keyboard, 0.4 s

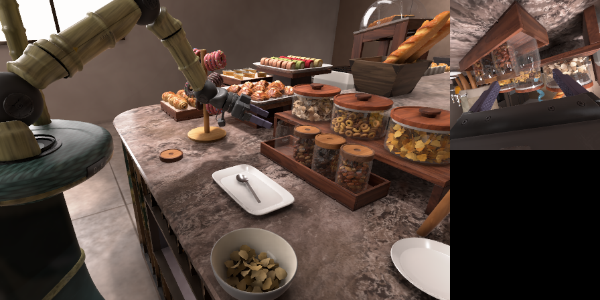R 136 299 907, 91 41 -5, 5 0 100, 110. Camera 438, -1 41 91, 100 1 0

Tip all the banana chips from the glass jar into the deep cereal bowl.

> a25 r15 w1 q6
